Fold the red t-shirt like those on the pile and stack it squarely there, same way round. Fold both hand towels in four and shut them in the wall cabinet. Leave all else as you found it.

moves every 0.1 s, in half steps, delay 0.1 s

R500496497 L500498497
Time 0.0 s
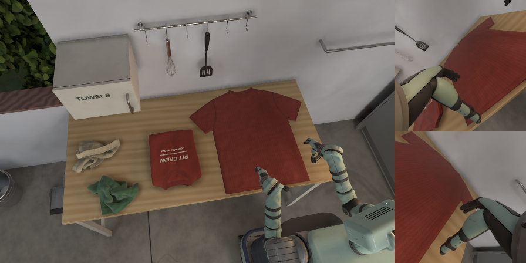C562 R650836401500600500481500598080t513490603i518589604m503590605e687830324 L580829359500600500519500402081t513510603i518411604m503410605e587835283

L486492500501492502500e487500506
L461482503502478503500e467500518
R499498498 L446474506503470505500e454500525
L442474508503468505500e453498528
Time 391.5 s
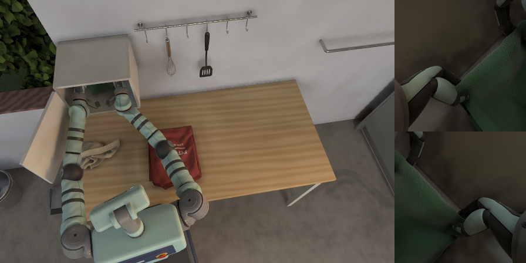C562 R398766477480538590492407537006t513533603i518551606m504552606e462790380 L358766470490538592504593463007t513471604i519452606m508452606e361788349

hold
hold
L501496494
hold
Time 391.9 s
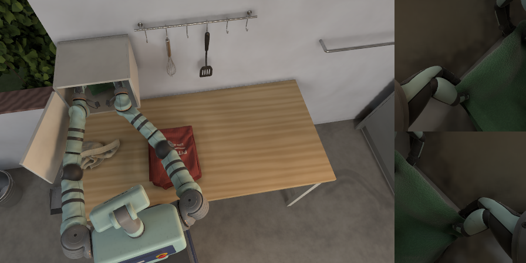C562 R398766477480538591492407537006t513533603i518551606m504552606e462790380 L358766470490538592504593463007t513471604i519452606m508452606e361788350

hold
hold
hold
hold
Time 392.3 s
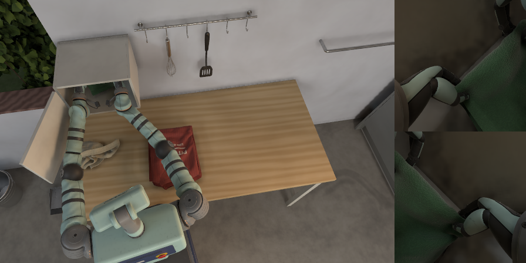C562 R398765477480538591492407537006t513533603i518551606m504552606e462790380 L358766470490538592504593463007t513471604i519452606m508452606e361788350

hold
hold
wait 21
R504512492499500498500 L503510491497500500500
R504526492497500500500 L502524489
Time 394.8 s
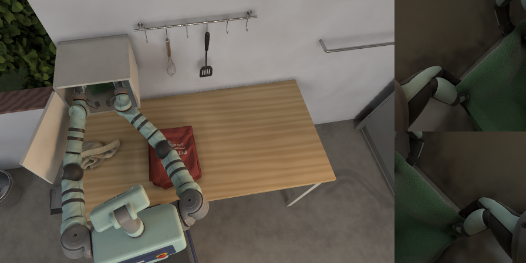C562 R398765477480538591492407537006t513533603i518551606m504552606e462790380 L358766470490538592504593463007t513471604i519452606m508452606e361788350

R505526489497500500500 L501524487497500500500
R504520488 L502518486
R505518487497500500500 L502516486
R505514487 L504514488498502501500
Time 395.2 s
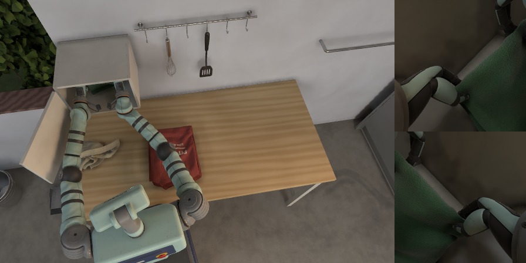C562 R398772476480539590491408538006t513533603i518551606m504552606e464795379 L358772469490540591504592460007t513471604i518453606m508452606e358792348

R504508492 L505508489
R504500495
hold
hold
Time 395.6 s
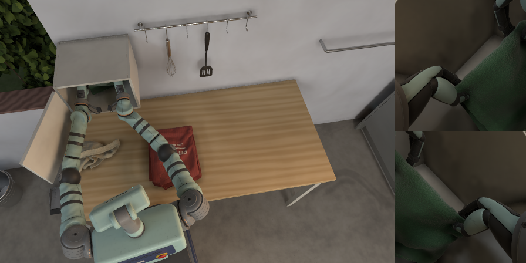C562 R398774474480540589491409540006t513533603i518551606m504552606e464798379 L359774468490541591504591460007t513471604i518453606m508452606e357794347

L501494494
hold
B497500500
B488500500
B478501500
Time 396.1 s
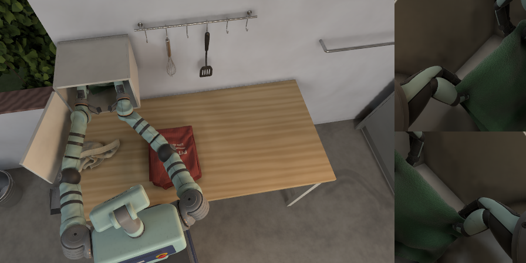C562 R399775474480541589491409540006t513532603i518551606m504552606e465798377 L359775467490541591504591459007t513471604i518453606m508452606e357794345

B475501500
B483501500
hold
hold
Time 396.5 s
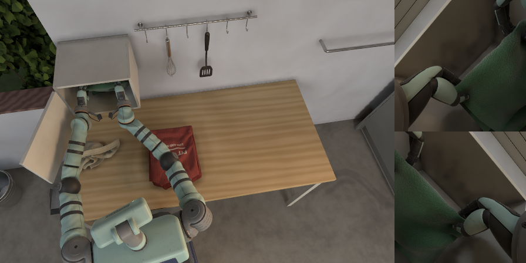C562 R402772462480539590492408538006t513533603i518551606m504552606e467798370 L362772456490539591503592461007t513471604i518453606m508452606e358794338

hold
L500502507499500498500
hold
hold
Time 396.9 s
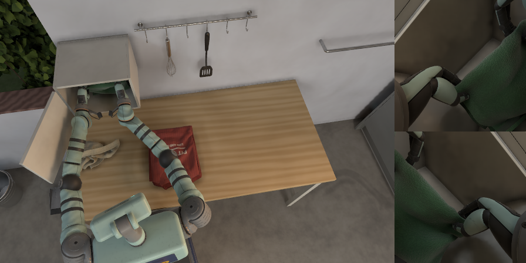C562 R401775467480541589491409540006t513532603i518551606m504552606e467798370 L361775460491541591504591459007t513471604i518453606m508452606e359794338

hold
Rm500486493
hold
hold
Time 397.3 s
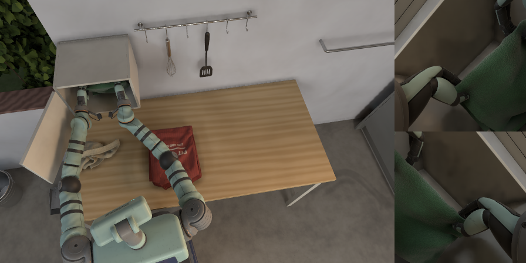C562 R401774465480540589491408539006t513532603i518551606m503551606e467798370 L361774458491541591504591459007t513471604i518453606m508452606e359794338

Rt505532482
hold
hold
hold
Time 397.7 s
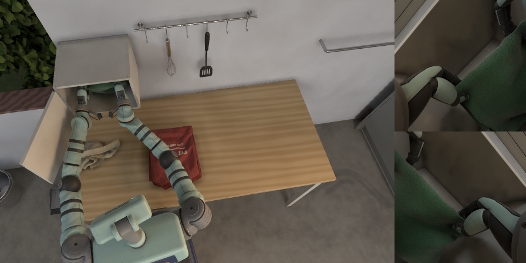C562 R401774465480540589491409540006t513533603i518551606m502551606e467798370 L361774459491541591504591459007t513471604i518453606m508452606e359794338

hold
hold
R503510491497500500500 L501510492497500500500
R502522486494500499500 L502522486494500499500
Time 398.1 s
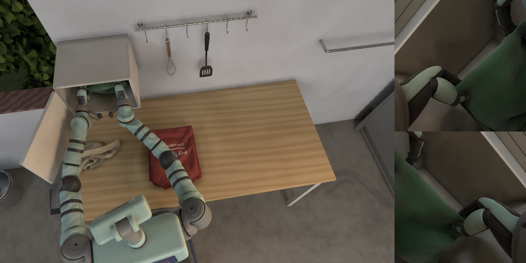C562 R401775465480542589491409541006t513533603i518551606m502551606e467799370 L361776459491542590505591458007t513471604i518453606m508452606e358794337

R501528484494500499500 L502526482493500500500
R501528484493502497500 L502526482493500500500
R502528486492502499500 L502528486492500499500
R504530488492500499500i499473486 L502530489492500499500
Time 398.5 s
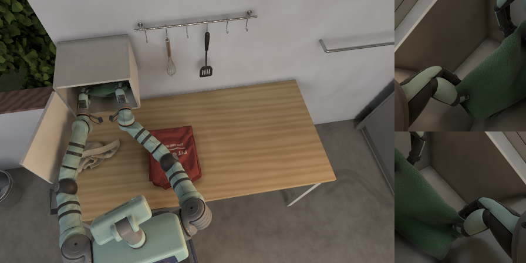C562 R401782462482547587490412546006t513532603i517551606m502551606e467803368 L361783456491547588505588453007t513472604i518453606m508452606e354797335

R505530489492500499500 L503528491492500499500
R505528489492500499500t505533481 L505528489490500500500
R505524489492500499500 L503526491490500500500
R504522492491500497500 L501522492492500499500
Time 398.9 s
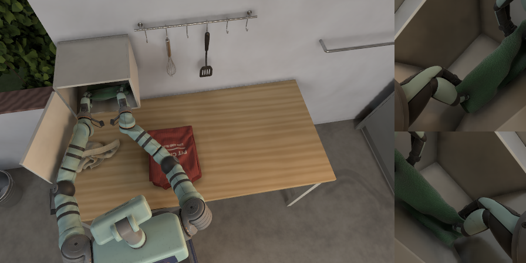C562 R401790460482552583489415551006t512532604i517550606m502551605e468808367 L361790454491553584506585448007t513472604i518453606m508452606e351798333

R504522495491500497500 L503520493490500500500
R504520495492500499500 L503520493490500500500m496515493
R502512496 L502512496
R503504498497500500500
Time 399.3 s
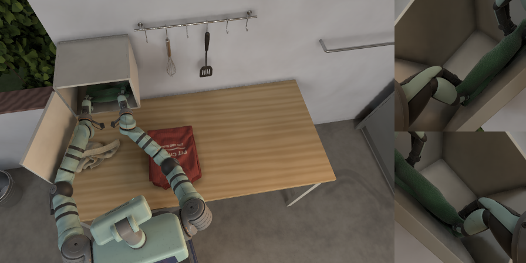C562 R401794459483557580488418556006t512532604i517550606m502550605e468809366 L362794453491557582506582443007t513472604i518453606m507452606e350797332

Lt505463480
hold
hold
R501496502t505532482i499475487m502487494 L500496500t505464481i498524487
R502496503t503521491i500483493m501492497 L500494500t503474489i498516492m498509495
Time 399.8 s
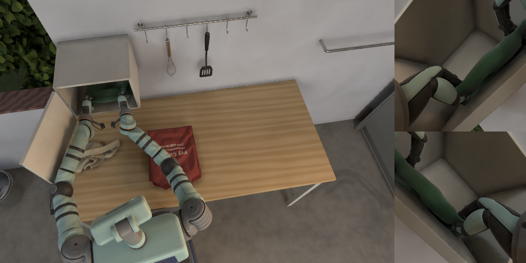C562 R401794459483558580487418556006t513532604i517550606m503550605e468809366 L362794453491557582506582443007t512472604i518453606m506452606e350797333

R502494503t501504498i500496498m501499499 L501494502t501492498i499501498m498500499
R501492502t500496501i500501500m500501500 L501494502t500498500i499497499m498498499
R501494502t499492500i499506499m500505499 L502492503t499504500i496491500m499493499e505486507
R501494502t499496500i500502499m500501499 L501492502t500499499i497497499m499499498e505484507
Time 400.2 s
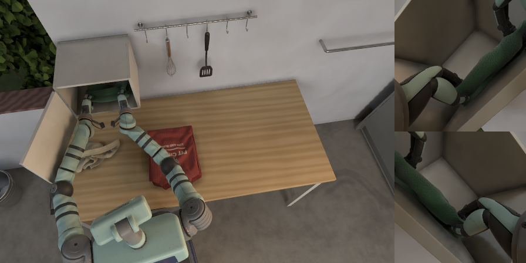C562 R401794460483558580487418556012t513527604i518552606m504553606e467808366 L362794454491557581506582443013t513474605i519449606m504449606e350796333

R501492502t499491500i499507499m500506499 L500492500t500504499i498494499m500494499e503488505
R502492499t500495500i500504500m500504500 L502490499t500501499i498497499m500497499e503488505
R503492498t500490500i500509500m500506501 L503492498t500507499i499491499m500491499e503490505
R502490499t500497500i500503500m500502500 L503492498i500496500m500497500e503488505
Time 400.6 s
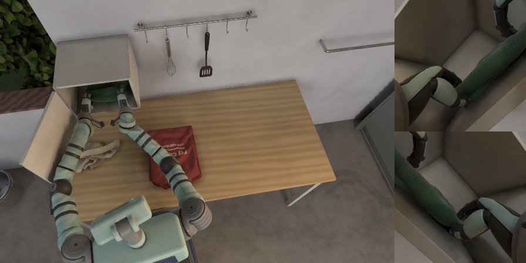C562 R401793461483558580487418556027t512519604i518559605m503559605e467807367 L361793455491557581506582443023t513478604i516442605m503442604e350793333

R502492499t500496500i500504500m500505500 L502490499t500508500i501494501m500494501
R502492499t500499500m500503500 L502490499t500504501
R503490498t500497500i500504500m500506500 L502492499t500505501i501496501m500495501
R503490498 L502492499i501497500e503488505
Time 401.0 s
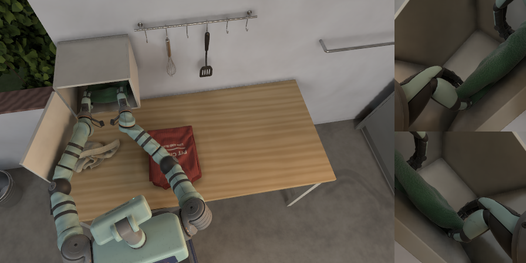C562 R401792461483558580487418556034t512516604i518563605m503562605e467806367 L361792455491557581506582443035t512485604i517437606m503437605e350791334

Le502488503
Rm500501500
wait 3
L502496496
B496501500
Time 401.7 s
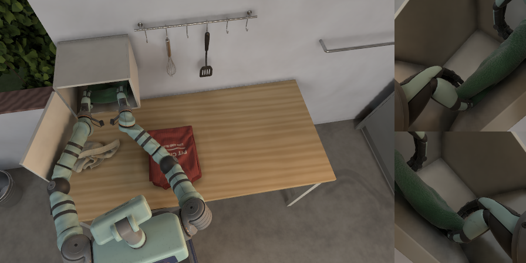C562 R401791461483558580488418556040t512513604i518566605m503566605e467806367 L361791455491558581506582443040t512487605i518434605m503434606e349790334

B484502500
B469504500
B457507500
B449508500
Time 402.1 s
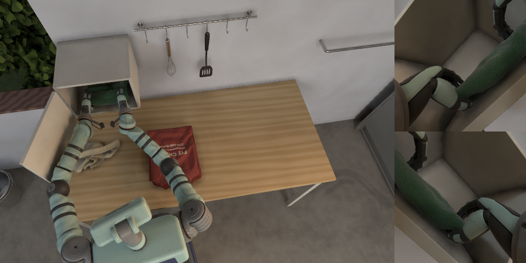C562 R402793457483558579487419557040t512513604i518566605m503566605e468806360 L362793451491558581506581442039t513486605i518434605m503434606e350789327

B448508500
B453507501
B464505500
B480503500
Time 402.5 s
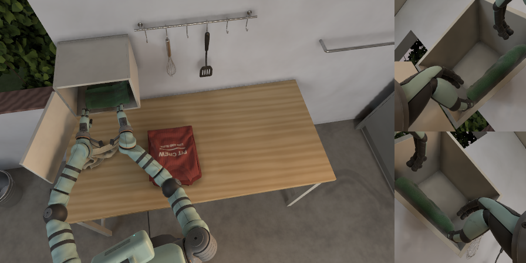C562 R406790428483557580488418556040t512513604i518566605m503566605e472805335 L366790422491557582506582443040t512487605i518434605m503434606e355790302

R501508516498500501500
hold
hold
hold
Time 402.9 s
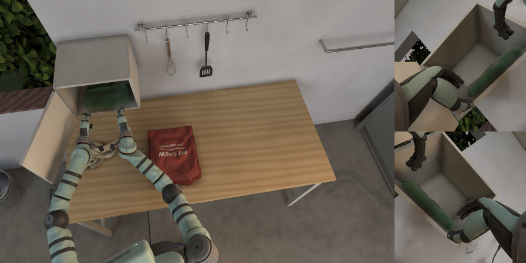C562 R406791428483558580488418556040t512513604i518566605m503566605e472805334 L366792421491558581506582443040t512487605i518434605m503434606e355790300

hold
hold
hold
R501500502
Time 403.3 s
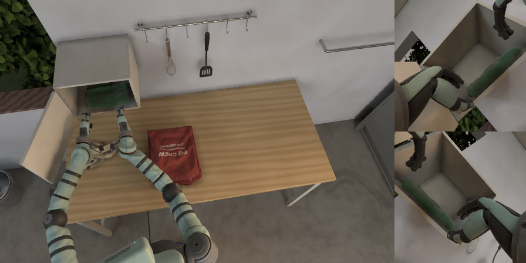C562 R406791427483557580488418556040t512513604i518566605m503566605e472806333 L366791420491557581506582443040t512487605i518434605m503434606e354790300

hold
hold
R505486489488498496500t500498500i500502500m500501500 L502510472t500501500i500499500m500499500
R505478482477496494500t500497500i500503500m500502500 L501526448503500500500t500502500i500498500m500498500
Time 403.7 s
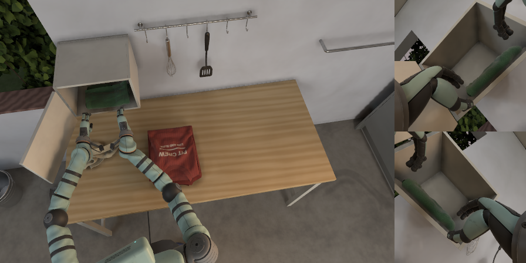C562 R406791428483559579487419558040t512513604i518566605m503566605e472805334 L366792421491558581506582443040t512487605i518434605m503434606e352791298

R502476479473496492500m500503500 L499530442
R502476482470496492500t500498500 L498532445503500500500t500502500m500498500
R503478483470496492500t501497500i500502500m500503500 L500534447503500500500i500499500
R503478483471496493500 L500536447503500500500t500502500i500498500m500498500
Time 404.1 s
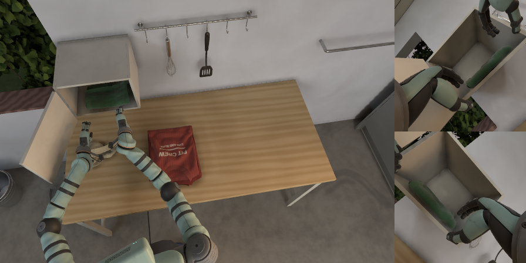C562 R406788424484573566482432571045t512511604i518568605m503568605e470801334 L366798410491556582506583444044t512489605i518432605m503433606e346797292

R503478483471496493500t500497500i500503500m500503500 L500534447503500500500
R503478483472496491500t500498500 L501532446503500500500t500502500i500498500m500498500
R503478483472496491500t500497500i500503500m500503500 L501532446503500500500t500502500
R503478483473496492500 L501532448503502500500i500499500e489542459
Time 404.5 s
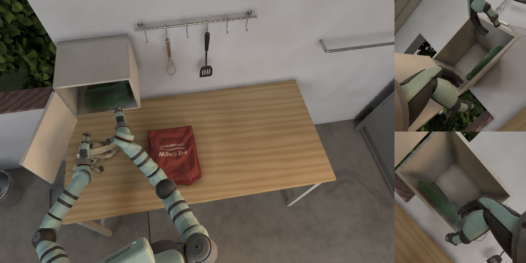C562 R406784421487587548476450583050t513508604i518571605m503571605e466792334 L365806399490554583506584446047t512490605i518431605m503431606e339805282

R505486489483498497500 L501518470503502500500e497530475
R505494494 L503504491
R506496498500500500500
R504498499
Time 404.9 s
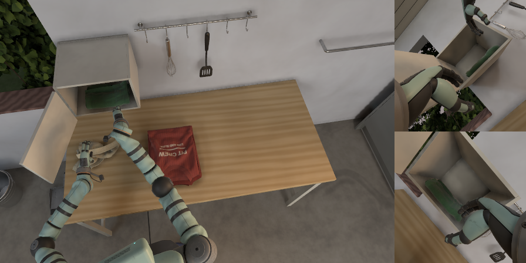C562 R406782418489593536473463589054t513506604i518573605m503573605e463784334 L365811392491553584506585447049t512492605i518430605m503430606e337811276

hold
hold
hold
L502496499
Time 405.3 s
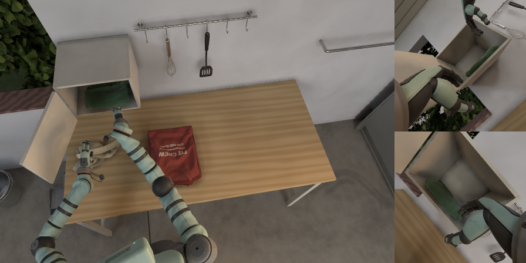C562 R406782418489593536473462589054t513506604i518573605m503573605e463784334 L365811392491553584506585447049t512492605i518430605m503430606e337810276

L501498502
hold
hold
hold
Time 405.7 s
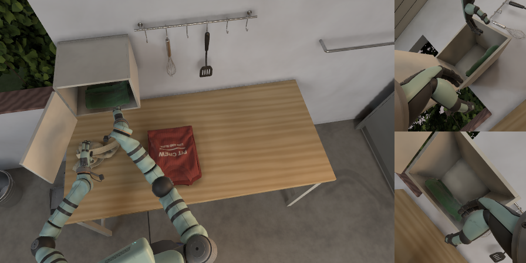C562 R406782418489593536473462589054t513506604i518573605m503573605e463784334 L365811393491553584506585447049t512492605i518430605m503430606e338811276

R503504481512500506500t500498500i500502500m500502500 L512496475503502500500t501501500i500499500m501498500
R504512463526498513500e524596496 L519498450506504501500t501502500i500498500
R504514456530498515500t500497500i500503500m500503500e538600495 L520498442506504501500
R502516454530498515500e544584496 L522498444506504501500t500502500i500498500m500498500
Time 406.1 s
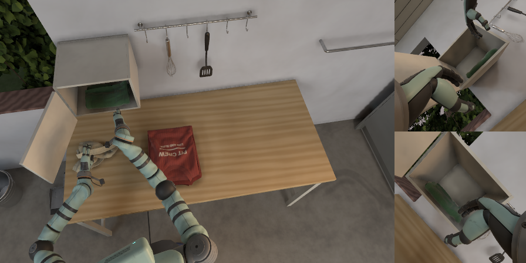C562 R406784413482585550475447581058t513504604i518574605m503575605e468800333 L368811384493551586504586450052t513493605i518428605m504428606e335813270

R501518456529498517500t500496500i500503500m500503500e548572496 L523500445507506500500
R502518457529498517500t500498500m500502500e550562495 L521500446507506500500t500502500i500498500m500498500
R502520457530498515500t500496500i500504500m500503500e550554495 L520500445506506501500
R500520458530498515500t500498500i500502500e550544495 L520498445506506501500t500502500i500498500m500498500
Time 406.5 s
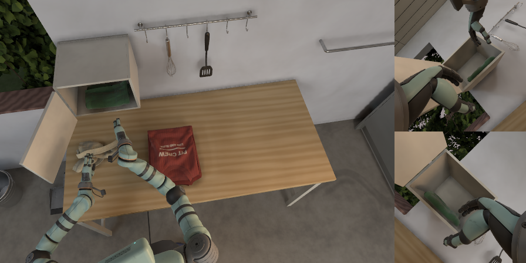C562 R406787405474571565481430569063t513502605i518577605m503577605e476812332 L371812374496547588502588453055t513494605i518427605m504427606e333816264

R500518458530496515500t500496500i500503500m500503500e548538496 L522498444507506500500
R500518458530496515500e543534495 L520500445507506500500t500502500i500498500m500498500
R500520458529498517500t500497500i500503500m500503500e532536487 L520502445506504501500
R501516463526498513500t500498500 L519500447506504501500
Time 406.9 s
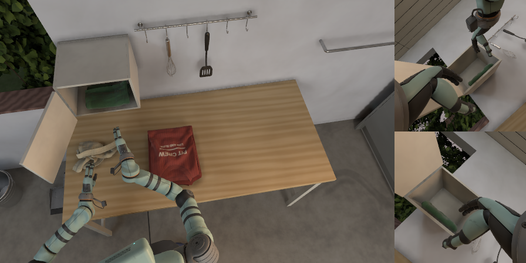C562 R405792396464548580490413548071t513497605i518581605m503581605e487823330 L376812360500542591500591458059t513496605i518425605m504425606e330820252

R501508477517498507500i500502500m500502500 L512498468
R501502492 L505498489503502500500
hold
R503498500
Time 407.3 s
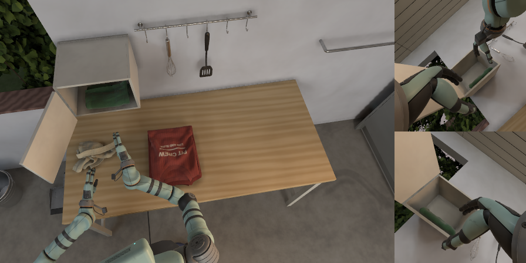C562 R404793393462541583493409541074t512496604i518583605m503582605e489826328 L377812356501540591499591460060t513497605i518424605m504424605e330821249

hold
hold
L504496499
hold
L504498499
